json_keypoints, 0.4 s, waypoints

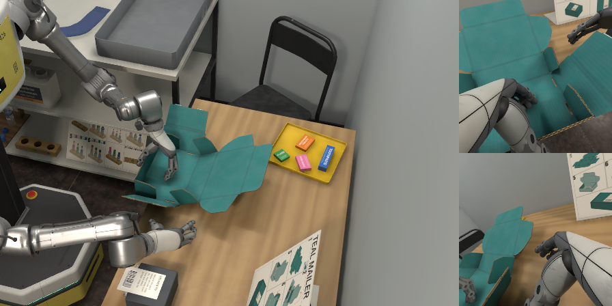R 705 -192 827, -19 83 -53, 98 16 -10, 104, tips 9 -10 133, 25 112 135, 7 112 136, -12 113 132. L 574 22 798, -33 -36 -87, -94 1 35, 82, tips 10 0 134, 25 -100 136, 7 -98 135, -10 -96 130. Base. Camera 1025 -1110 2137, -12 69 -72, 97 22 5
{"right": {"points": [727.7, -291.3, 890.4, 644.5, -201.5, 833.6, 766.0, -181.9, 821.2], "thumb": [8.8, -10.1, 133.0], "index": [24.8, 112.2, 134.9], "middle": [6.7, 112.3, 135.6], "ring": [-11.8, 112.8, 131.8]}, "left": {"points": [613.9, 65.3, 902.7, 526.4, 22.0, 816.2, 622.3, 21.1, 780.2], "thumb": [10.3, -0.2, 133.9], "index": [24.6, -99.7, 135.9], "middle": [6.8, -98.1, 135.2], "ring": [-9.5, -95.5, 130.2]}, "base": [0.0, 0.0, 0.000]}

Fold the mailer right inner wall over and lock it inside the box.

{"right": {"points": [748.8, -263.3, 878.8, 664.9, -176.0, 819.2, 786.3, -155.4, 806.8], "thumb": [9.0, -9.4, 133.5], "index": [24.8, 112.8, 134.7], "middle": [6.6, 111.8, 135.6], "ring": [-11.7, 112.3, 131.7]}, "left": {"points": [613.2, 65.8, 893.5, 532.4, 21.9, 805.7, 610.4, 20.6, 774.7], "thumb": [10.7, -12.8, 134.3], "index": [24.6, -94.6, 136.3], "middle": [6.7, -95.6, 135.2], "ring": [-11.4, -95.9, 131.4]}, "base": [-0.1, 0.2, 0.000]}
